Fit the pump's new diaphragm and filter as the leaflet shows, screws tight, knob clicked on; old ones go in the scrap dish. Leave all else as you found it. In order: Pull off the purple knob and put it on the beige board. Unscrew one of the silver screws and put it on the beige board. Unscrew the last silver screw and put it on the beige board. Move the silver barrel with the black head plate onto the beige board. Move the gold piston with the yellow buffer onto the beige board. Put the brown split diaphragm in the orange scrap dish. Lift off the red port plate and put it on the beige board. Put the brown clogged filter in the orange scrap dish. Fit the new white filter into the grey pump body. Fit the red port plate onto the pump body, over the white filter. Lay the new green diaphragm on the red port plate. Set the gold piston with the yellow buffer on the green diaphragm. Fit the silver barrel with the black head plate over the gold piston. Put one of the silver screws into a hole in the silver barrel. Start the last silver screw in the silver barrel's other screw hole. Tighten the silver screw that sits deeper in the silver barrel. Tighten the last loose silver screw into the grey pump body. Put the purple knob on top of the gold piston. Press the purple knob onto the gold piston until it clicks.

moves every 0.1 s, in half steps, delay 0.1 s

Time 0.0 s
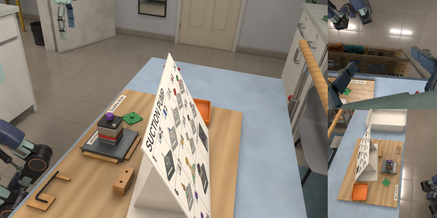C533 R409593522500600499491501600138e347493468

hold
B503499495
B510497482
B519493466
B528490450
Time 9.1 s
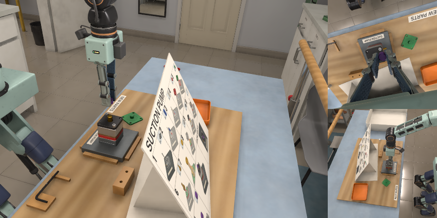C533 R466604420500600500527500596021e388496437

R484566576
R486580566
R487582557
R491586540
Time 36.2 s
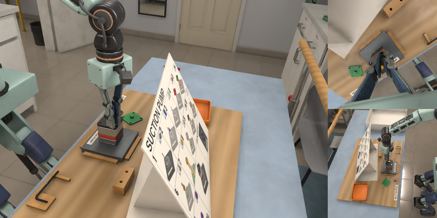C533 R472614403500600500436500423008e395503416

R498498499500542500506
R498498499502576501500
R502502501502606501500
R502500501499616502500
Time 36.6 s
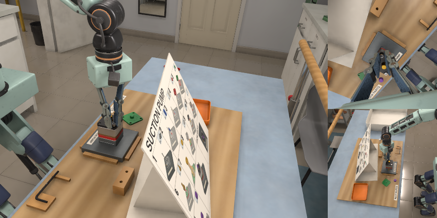C533 R471613403500600500410500456014e395502418

R501500503499618502500
R500500500502620501500
R501500498502618501500
R500500500500620500500
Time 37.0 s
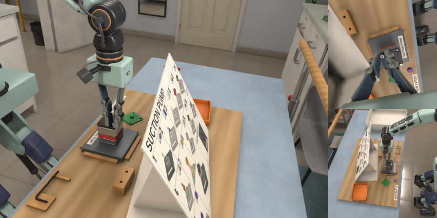C533 R471613403500600500410500543014e397502422

R499500502500620500500
R500500500502620501500
R500500500502618501500
R500500500501620503500
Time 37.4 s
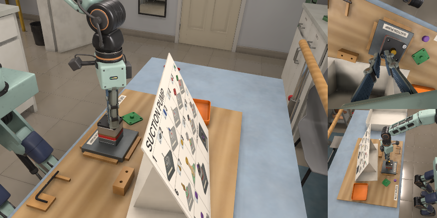C533 R471613403500600500477500597014e398501426

R500500500501620503500
R500502500502620501500
R500500500500620500500
R500500500500620500500
